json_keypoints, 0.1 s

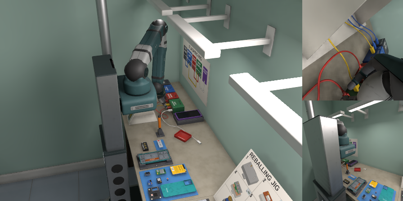R 302 314 50, 42 -13 -90, 4 99 -12, 7, tips 15 31 124, 15 62 125, 7 44 74. Base. Camera -165 -1259 1095, 19 83 -52, 97 -24 -3
{"arm": {"points": [252.4, 328.9, 158.5, 301.7, 300.3, 52.1, 302.9, 326.9, 48.8], "thumb": [15.0, 31.1, 124.1], "index": [15.4, 62.2, 124.9], "middle": [6.5, 43.6, 74.4]}, "base": [0.0, 0.0, 0.000]}

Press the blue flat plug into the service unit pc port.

{"arm": {"points": [251.6, 329.3, 149.5, 300.8, 300.9, 42.9, 302.0, 327.7, 39.7], "thumb": [14.9, 30.9, 124.1], "index": [15.3, 62.7, 125.0], "middle": [5.7, 43.5, 73.9]}, "base": [0.1, 0.0, 0.000]}
